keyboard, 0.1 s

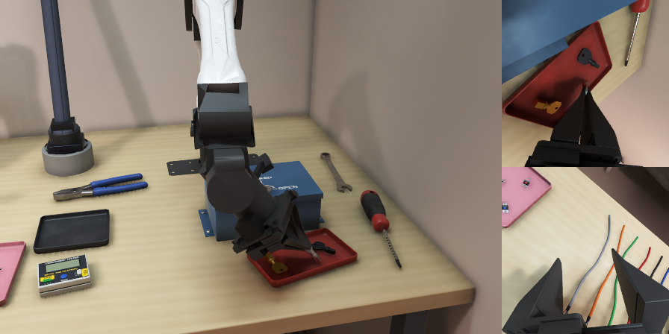R -610 374 658, 27 72 -64, -53 -45 -72, 75. L 81 446 674, 60 79 -10, 75 -61 -26, 2. Camera 1283, 0 43 90, 100 0 0

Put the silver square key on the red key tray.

L> d1 f2 w1 z17
